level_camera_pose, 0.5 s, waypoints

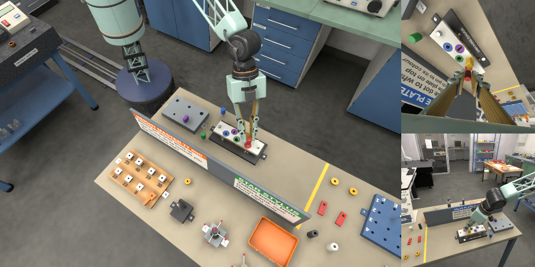R 134 820 452, 9 88 -47, 98 0 18, 20. Base. Camera 930, -6 87 49, 100 6 0
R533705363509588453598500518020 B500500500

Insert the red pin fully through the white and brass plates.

R533711363509588453598500518010
